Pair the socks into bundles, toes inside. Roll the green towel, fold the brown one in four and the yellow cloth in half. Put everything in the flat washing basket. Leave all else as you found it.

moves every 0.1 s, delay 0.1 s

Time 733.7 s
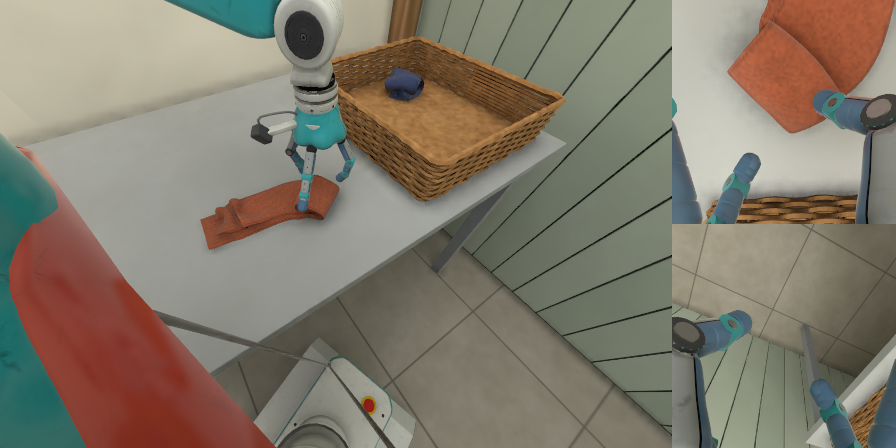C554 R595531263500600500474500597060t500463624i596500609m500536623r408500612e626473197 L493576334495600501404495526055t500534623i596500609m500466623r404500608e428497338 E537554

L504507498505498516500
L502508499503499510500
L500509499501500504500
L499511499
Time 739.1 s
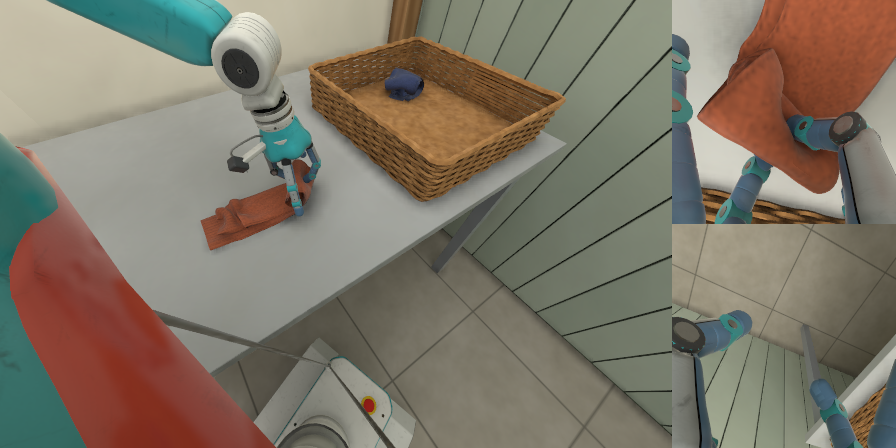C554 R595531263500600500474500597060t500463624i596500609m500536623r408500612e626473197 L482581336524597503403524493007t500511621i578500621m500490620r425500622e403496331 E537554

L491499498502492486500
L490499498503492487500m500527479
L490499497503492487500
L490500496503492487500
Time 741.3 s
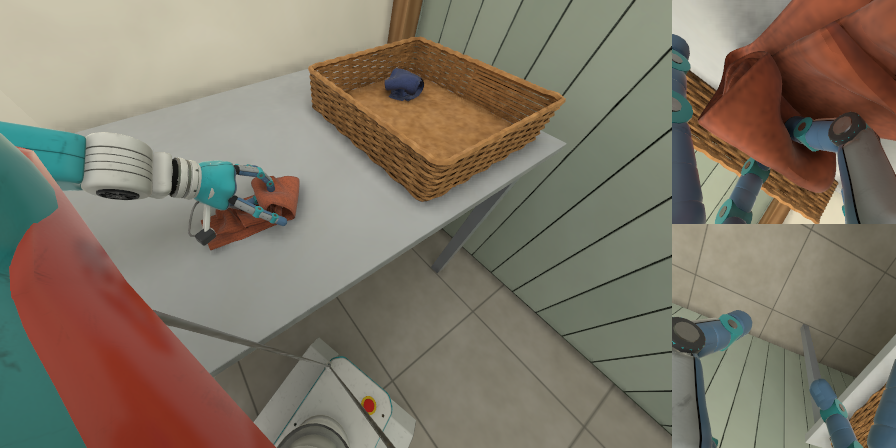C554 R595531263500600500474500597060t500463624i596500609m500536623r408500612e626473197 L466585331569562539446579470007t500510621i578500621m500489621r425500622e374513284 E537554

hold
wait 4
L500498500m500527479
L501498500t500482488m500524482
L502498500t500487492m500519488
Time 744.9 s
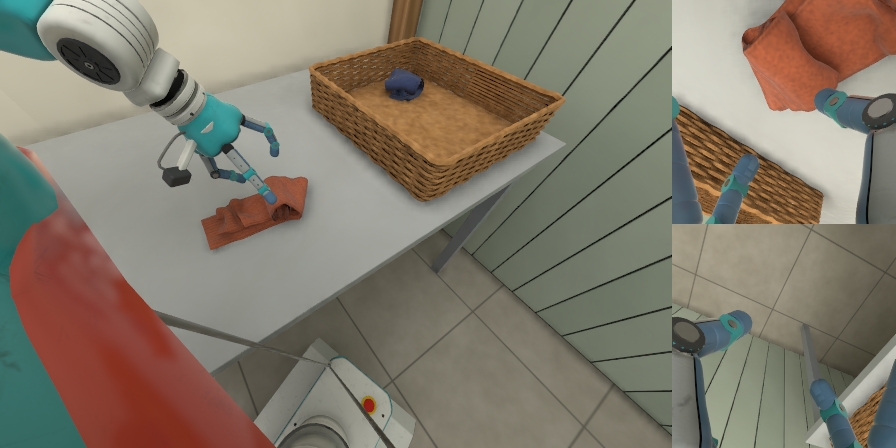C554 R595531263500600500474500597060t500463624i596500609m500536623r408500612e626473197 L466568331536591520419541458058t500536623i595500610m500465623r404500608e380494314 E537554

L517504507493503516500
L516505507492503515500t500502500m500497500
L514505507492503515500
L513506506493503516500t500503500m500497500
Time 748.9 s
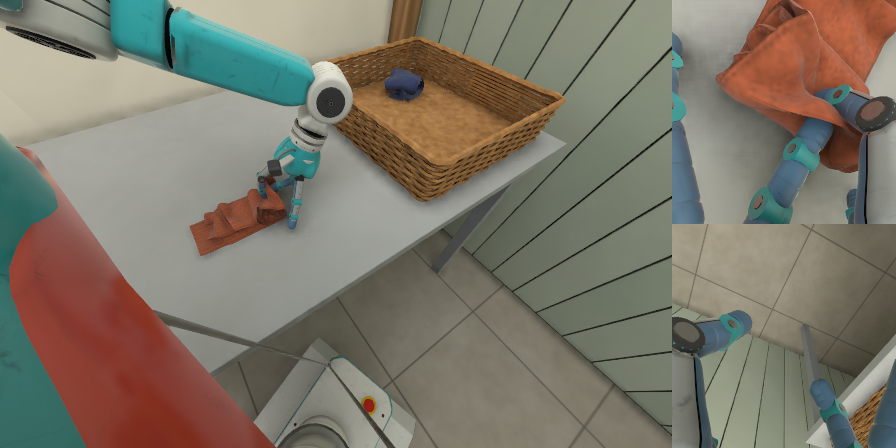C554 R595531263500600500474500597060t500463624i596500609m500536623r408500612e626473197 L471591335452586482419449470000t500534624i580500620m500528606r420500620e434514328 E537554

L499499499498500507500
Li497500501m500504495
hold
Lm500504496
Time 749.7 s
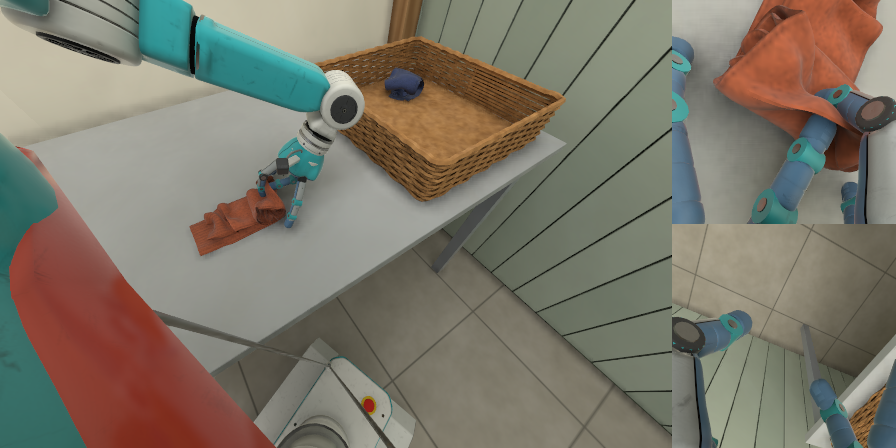C554 R595531263500600500474500597060t500463624i596500609m500536623r408500612e626473197 L471592335445581480424442472000t500534624i576500622m500529605r425500622e438515328 E537554

hold
hold
L499496499502499495500
L498493499504498489500
L497491499505498487500
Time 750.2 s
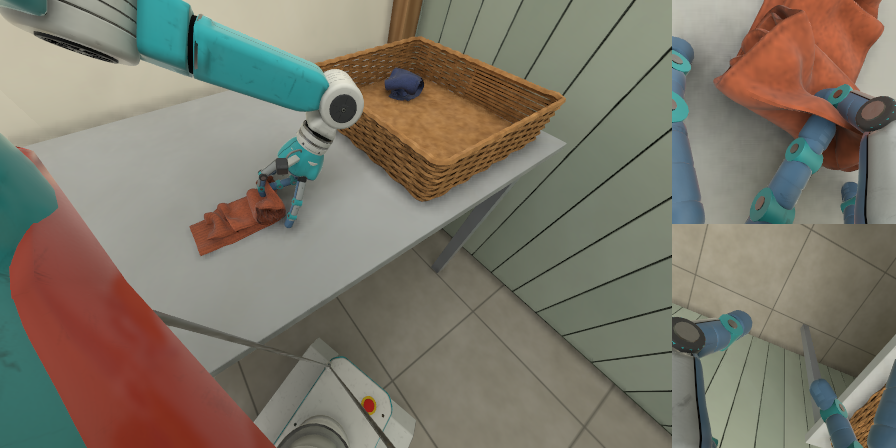C554 R595531263500600500474500597060t500463624i596500609m500536623r408500612e626473197 L471591335448583481422444471000t500534624i576500622m500529605r425500622e436515328 E537554

L497491499505498487500
L497491498505498487500
L497491498505498487500e470490501
L496491498505499487500
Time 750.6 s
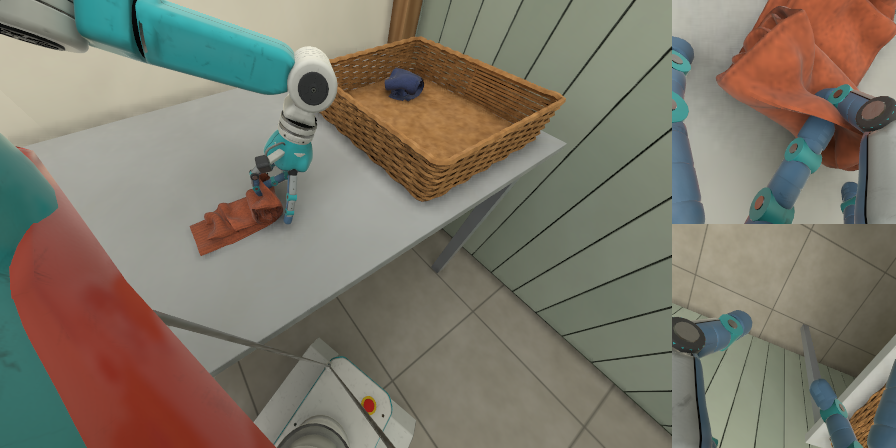C554 R595531263500600500474500597060t500463624i596500609m500536623r408500612e626473197 L470587334467594487413465464000t500534624i576500622m500528606r425500622e420510329 E537554

L496492498505499487500
L496492498505498487500
L495492497505498487500m500505494
L494492497506498487500
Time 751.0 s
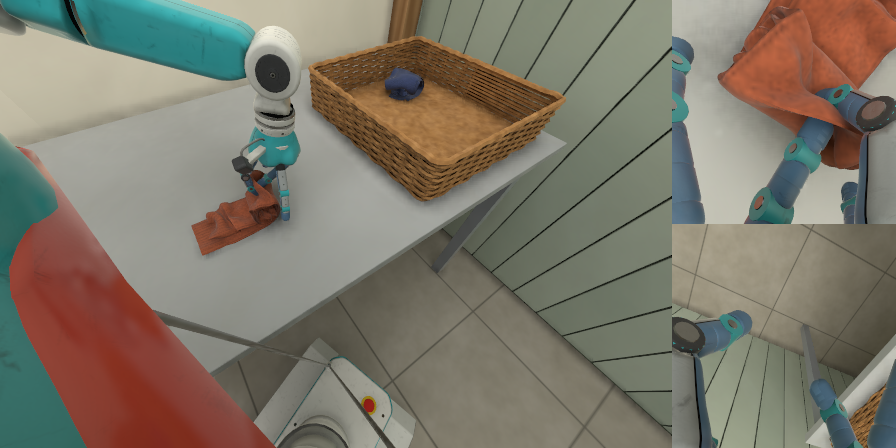C554 R595531263500600500474500597060t500463624i596500609m500536623r408500612e626473197 L469584334486599494410485460000t500534624i576500622m500527607r425500622e407507327 E537554

L494491496507498486500
L493491495507498486500
L492491495506499486500
L490492494506499486500
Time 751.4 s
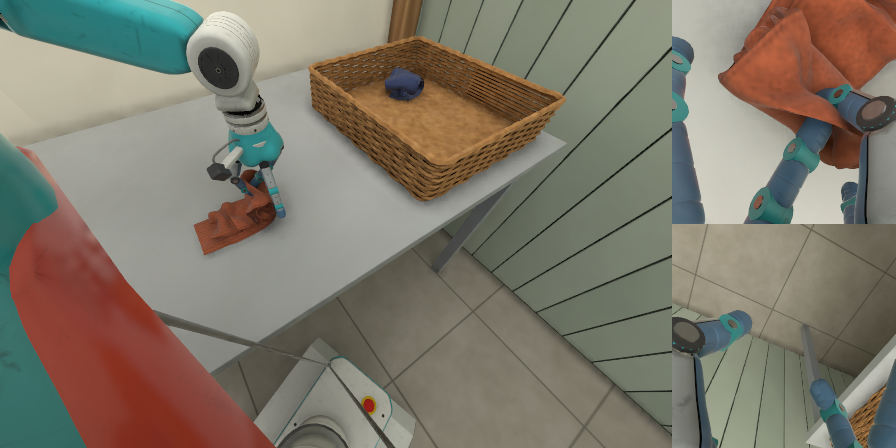C554 R595531263500600500474500597060t500463624i596500609m500536623r408500612e626473197 L467581332506600504410507457000t500534624i576500622m500527607r425500622e394502322 E537554

L489493493506498486500
L489494492507498486500
L489496492507498486500m500507492
L488498492507499486500
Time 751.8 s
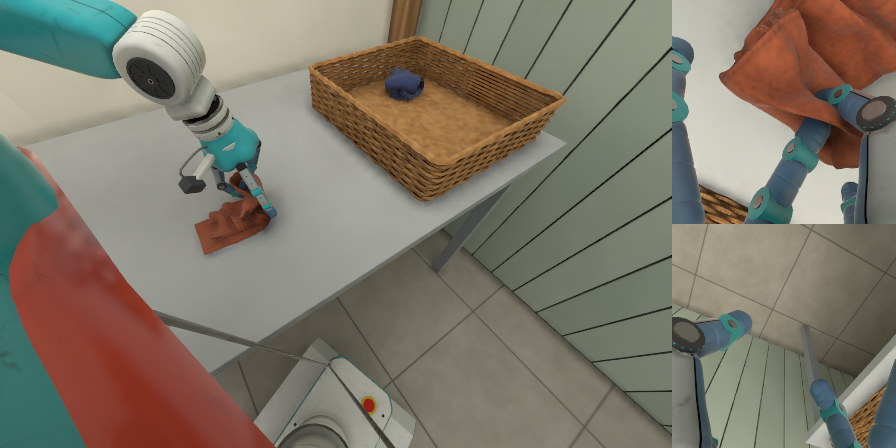C554 R595531263500600500474500597060t500463624i596500609m500536623r408500612e626473197 L463578330526595514415530457000t500534624i576500622m500526608r425500622e382497314 E537554

L487500491508499485500
L485500490508499485500
L484500489508499485500
L485500489508498484500
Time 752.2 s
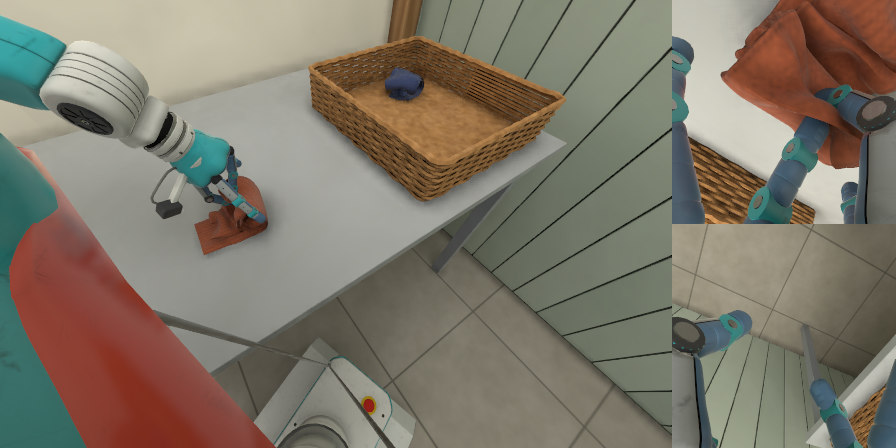C554 R595531263500600500474500597060t500463624i596500609m500536623r408500612e626473197 L458578327544587523423549459000t500534624i576500622m500525609r425500622e374494305 E537554

L486501489508498485500m500509490
L487501490506499489500
L488502491504499492500
L489503493504499493500
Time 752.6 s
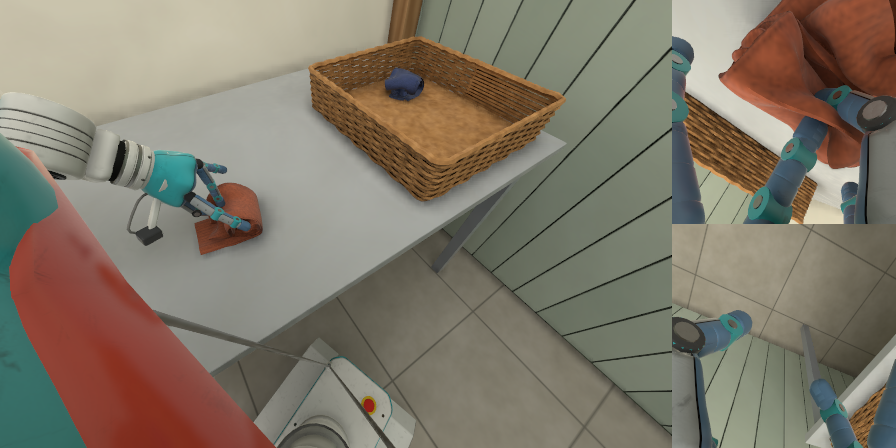C554 R595531263500600500474500597060t500463624i596500609m500536623r408500612e626473197 L453578323559573533436568464000t500534624i576500622m500524610r425500622e366496288 E537554

L490504493504500494500
L490505493504500494500
L491506493504499494500
L492507493503499494500
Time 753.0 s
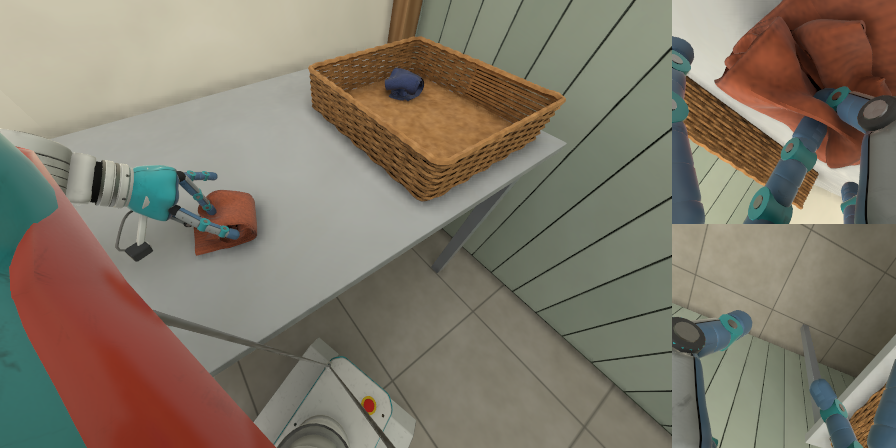C554 R595531263500600500474500597060t500463624i596500609m500536623r408500612e626473197 L448581320567564538444577468000t500534624i576500622m500524610r425500622e363501271 E537554

L493507494503499495500m500510488
L495504496502500497500
L498501498
hold
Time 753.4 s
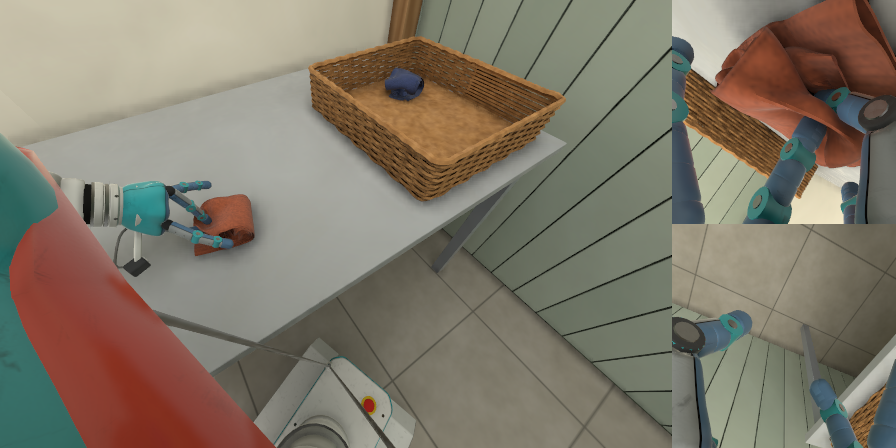C554 R595531263500600500474500597060t500463624i596500609m500536623r408500612e626473197 L446583318570559541449581471000t500534624i576500622m500524610r425500622e364503265 E537554

hold
hold
hold
Lm500511488
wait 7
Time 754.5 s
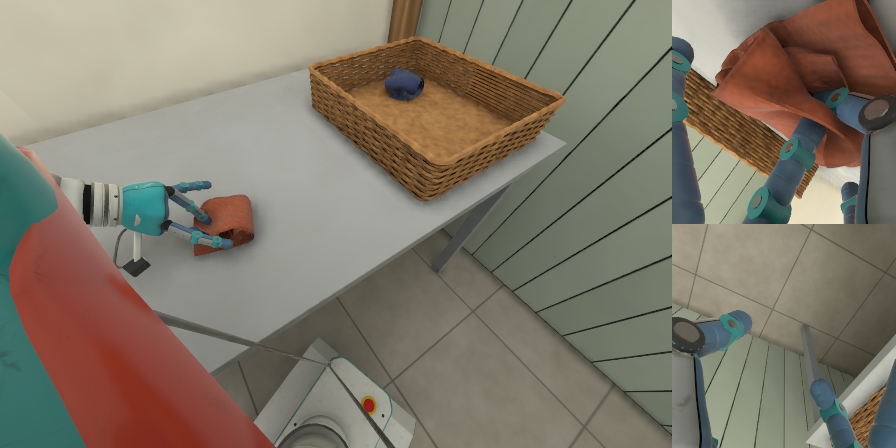C554 R595531263500600500474500597060t500463624i596500609m500536623r408500612e626473197 L446583318570559541449581471000t500534624i576500622m500524610r425500622e364503265 E537554

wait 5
Lt500477490m500509491
Lt500479491m500507493
L499499499t500480492i501500500m500504496r498500499
Lt500485495i509500496m500486508r491500495
Lt500494498i512500493m500462514r488500493
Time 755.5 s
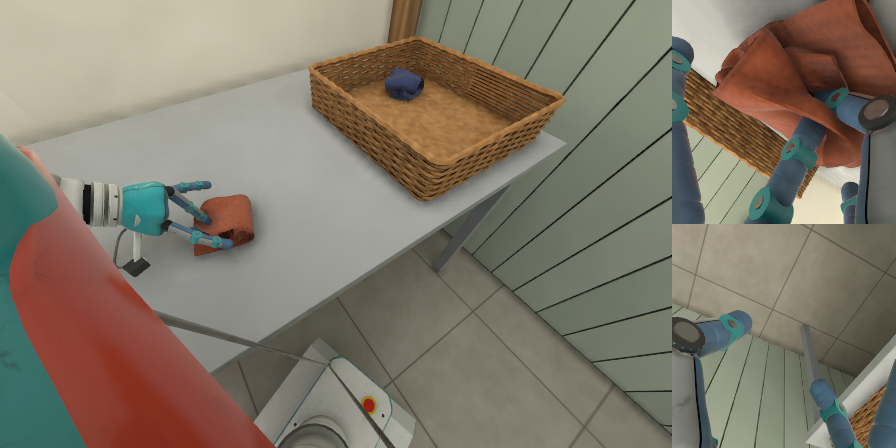C554 R595531263500600500474500597060t500463624i596500609m500536623r408500612e626473197 L446583318570559541449581471000t500534624i577500621m500523611r424500622e364503265 E537554

Lt500497499i514500491m500446512r484500490
Li511500492m500448507r487500491
Li510500493m500470500r491500492
Lt500505500m500484499
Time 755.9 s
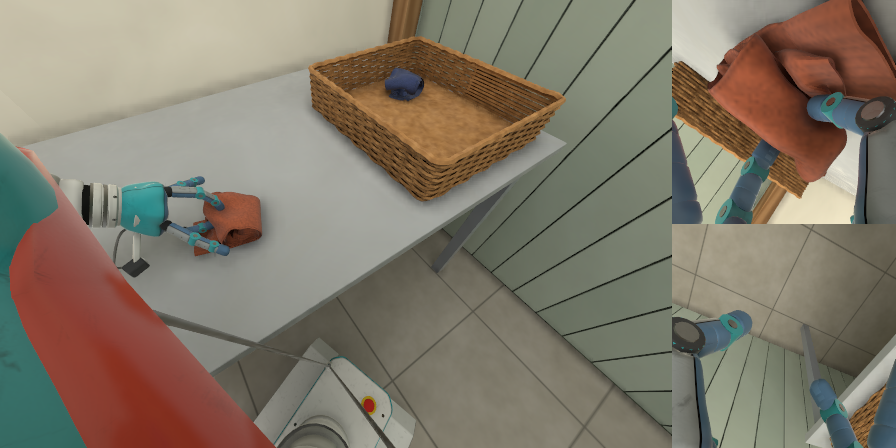C554 R595531263500600500474500597060t500463624i596500609m500536623r408500612e626473197 L446583318570559541449581471044t500531623i592500612m500473624r407500612e364503265 E537554

Lt500505500m500495499
L499499499r497500497
Li502500498
L498499499t500501500i502500498m500499500r497500497
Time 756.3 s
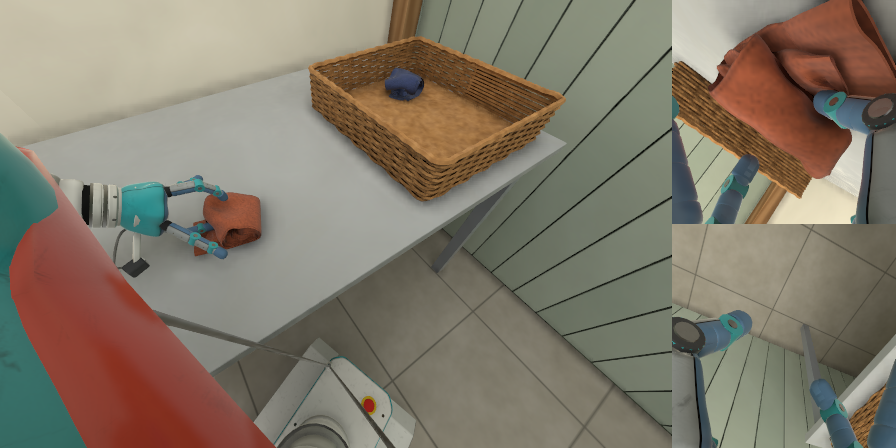C554 R595531263500600500474500597060t500463624i596500609m500536623r408500612e626473197 L445583318570559541449581471057t500535623i595500610m500465623r407500611e364503265 E537554

L495498498t500501500
L492497495t500502500m500498500
L489495493
L489494493
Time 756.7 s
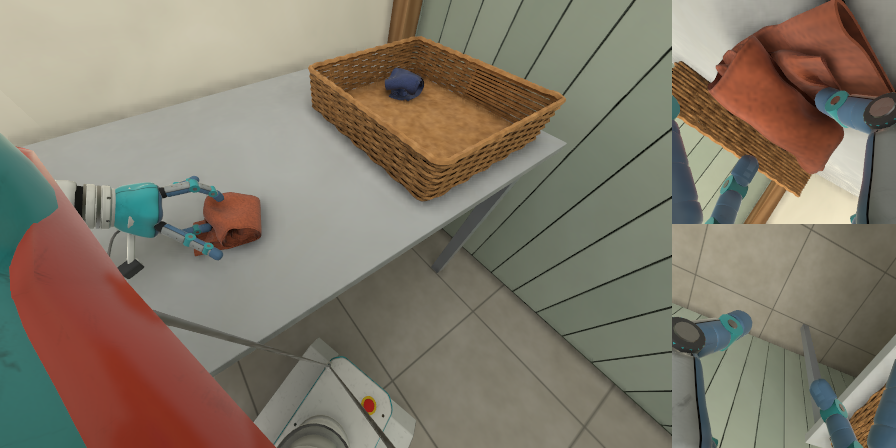C554 R595531263500600500474500597060t500463624i596500609m500536623r408500612e626473197 L443583316570559541449581471060t500537623i595500610m500463623r408500612e363501262 E537554

L490494494
L493493496499500502500t500502500m500498500
L497492499496500506500
L500489501494500510500t500504500m500496500
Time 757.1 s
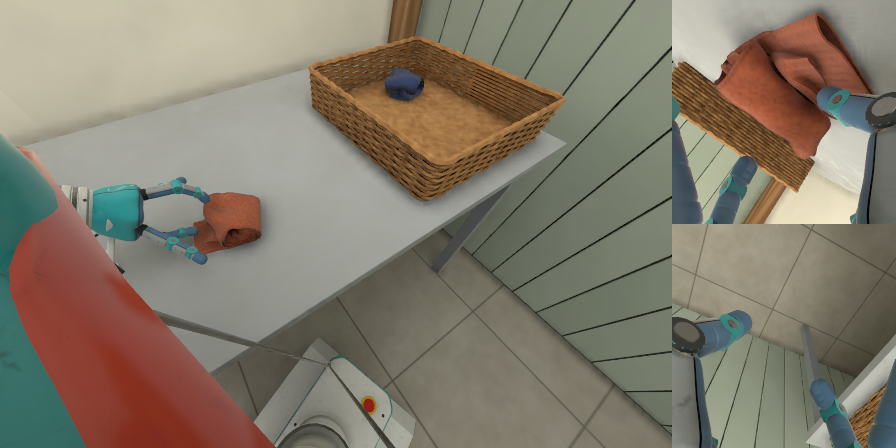C554 R595531263500600500474500597060t500463624i596500609m500536623r408500612e626473197 L439580314568561540447579470063t500538623i595500610m500462623r408500612e361496264 E537554

L501487501494499512500t500503500
L500486501494499512500t500504500m500496500
L500484501493500511500
L501482501493500511500t500503500m500496500
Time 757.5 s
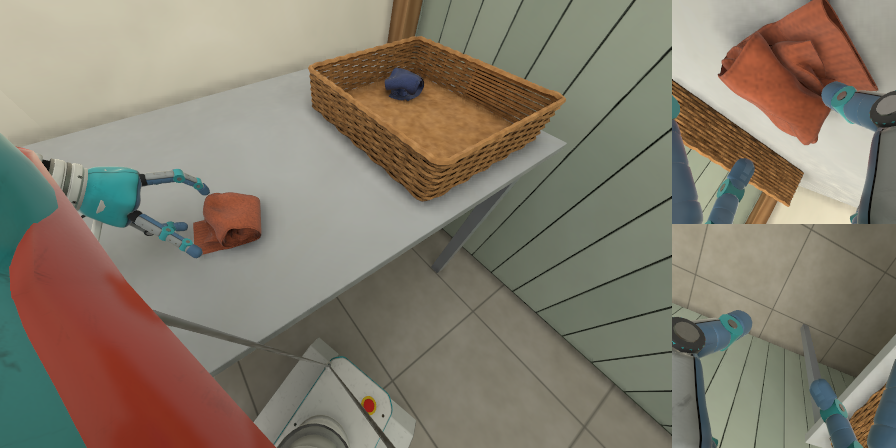C554 R595531263500600500474500597060t500463624i596500609m500536623r408500612e626473197 L439576314558574535436567463069t500541623i595500610m500459623r408500612e359488274 E537554

L501481501493500512500
L501480501493500512500t500504500m500496500e509470541
L501478501494500511500t500503500e513469540
L500482501495500509500e512477529
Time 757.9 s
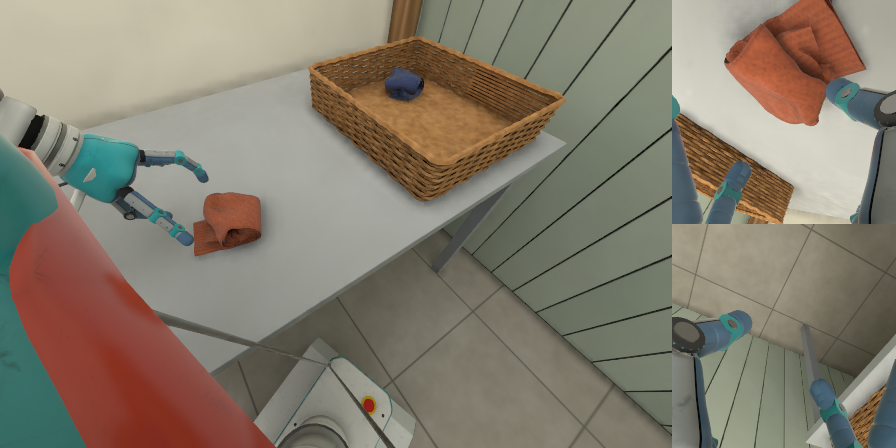C554 R595531263500600500474500597060t500463624i596500609m500536623r408500612e626473197 L439569314544586526426551457076t500545623i595500610m500455623r408500612e361476292 E537554

L499490500497500505500e506487514
hold
L500499499
hold
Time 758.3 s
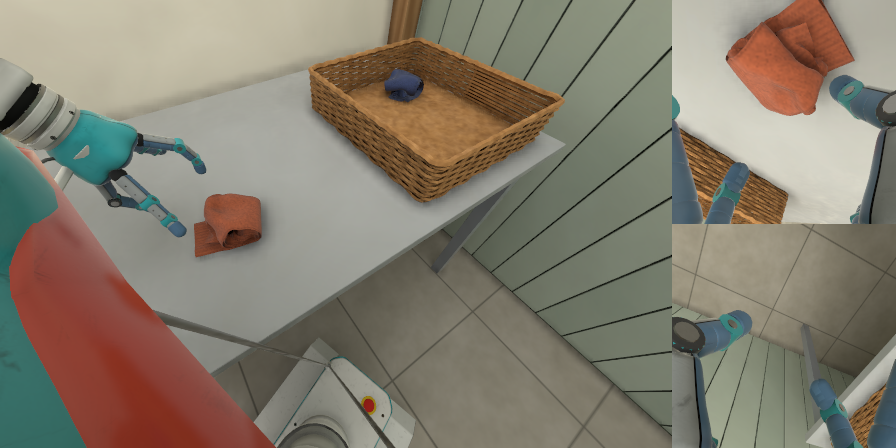C554 R595532263500600500474500597060t500463624i596500609m500536623r408500612e626473197 L439565314536591521422542454080t500547623i595500610m500454623r408500612e364470299 E537554

L500499500t500501500m500499500r497500497
Lt500507502i496500503m500493502r502500501
Lt500514502i488500508m500484502r510500506
Lt500522500i482500511m500479501r516500509
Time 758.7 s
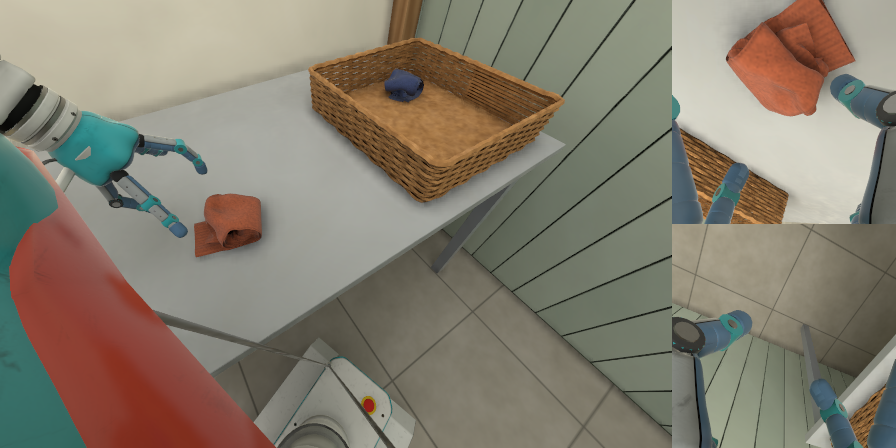C554 R595532263500600500474500597060t500463624i596500609m500536623r408500612e626473197 L439565314537591521422542454084t500549624i594500611m500452623r409500613e364470299 E537554

Lt500520498i484500508m500481498r514500507
Lt500511498i491500504m500488498r508500503
Lt500504499i497500500r502500500
Li501500498r499500498
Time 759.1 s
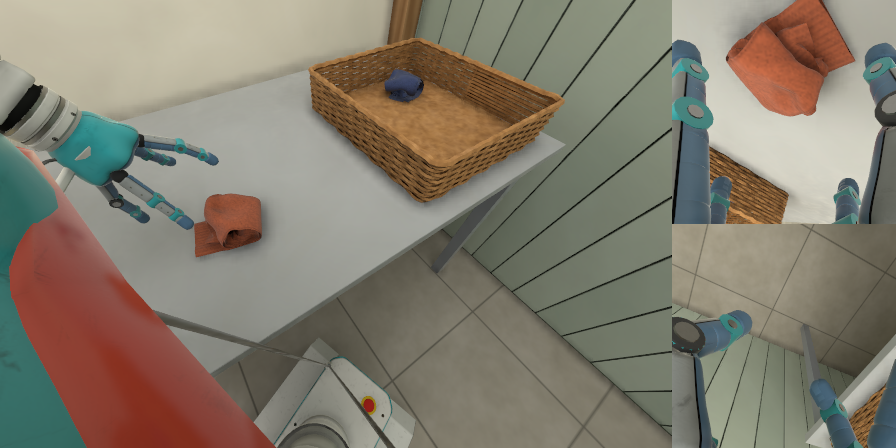C554 R595532263500600500474500597060t500463624i596500609m500536623r408500612e626473197 L439565314537591521422542454126t500572623i572500625m500429623r429500625e364470299 E537554

Li503500497r497500497
L503501502499501502500i504500497r496500497
L510505506496502507500
L516508509494502512500
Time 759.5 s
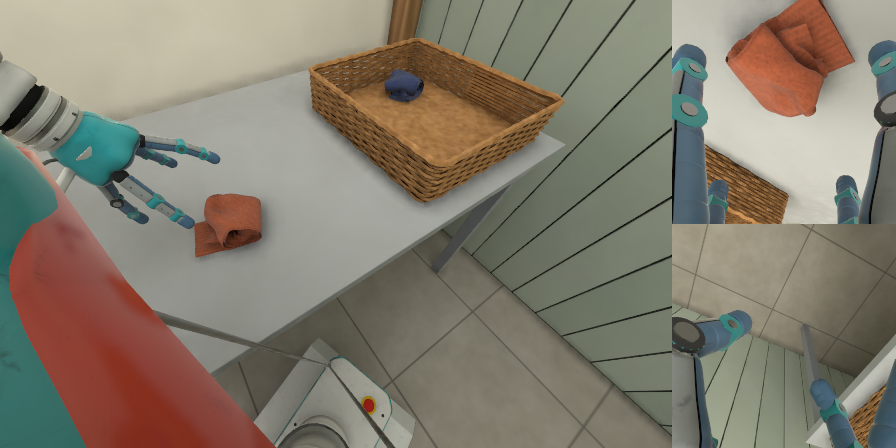C554 R595532263500600500474500597060t500463624i596500609m500536623r408500612e626473197 L440566314536591521421541455126t500573623i570500625m500427623r430500625e365471300 E537554

L517510509494503513500
L516510506493504513500
L513511505493504513500
L511511505493503513500
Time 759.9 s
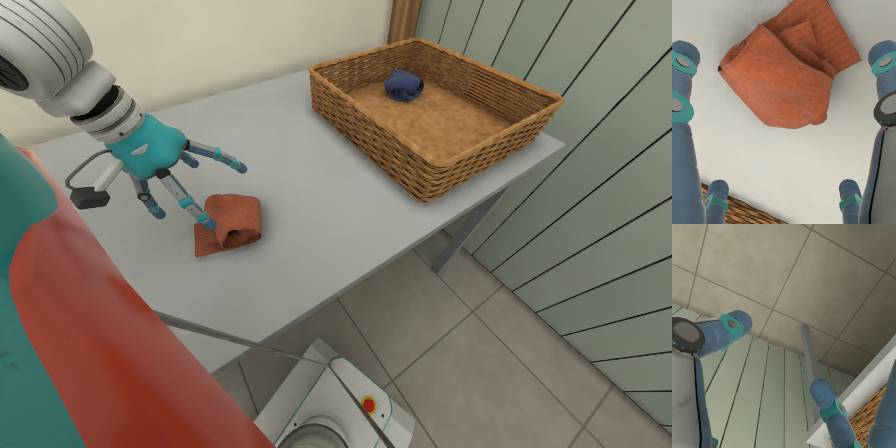C554 R595532263500600500474500597060t500463624i596500609m500536623r408500612e626473197 L447571318517598509412519456126t500573623i573500623m500427623r427500623e375487311 E537554

L508512504493503513500
L505512502495503511500
L502512500
L500513499
